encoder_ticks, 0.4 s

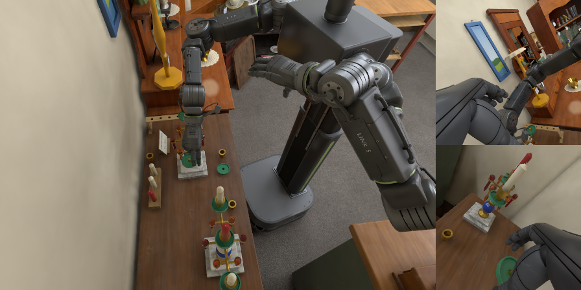R joints 76 23 -90 94 71 -48 10, 508 57 252, 0 1 -100, 44 90 0, 70, tips 12 -2 105, 20 82 106, 5 80 105, -8 34 48, -19 35 43. L joints 56 69 -16 138 120 -63 12, 317 124 562, -2 -48 -88, -45 79 -42, 81, tips 13 10 103, 18 -89 104, 3 -90 105, -11 -90 102, -24 -88 86. Torso joints 833. Base. Camera 619 512 951, -22 -54 -81, -93 38 0
2912,2310,1019,3116,2853,1502,2160,70,12,-2,105,20,82,106,5,80,105,-8,34,48,-19,35,43,2690,2830,1871,3620,3410,1331,2188,81,13,10,103,18,-89,104,3,-90,105,-11,-90,102,-24,-88,86,833,0,0,2048

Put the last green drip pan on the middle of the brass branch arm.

2838,2392,958,3317,2647,1514,2326,81,13,-8,104,20,85,105,5,86,105,-8,34,54,-17,33,48,2691,2829,1870,3619,3408,1330,2187,81,13,10,103,18,-89,104,3,-90,105,-11,-90,102,-24,-88,86,833,0,0,2048
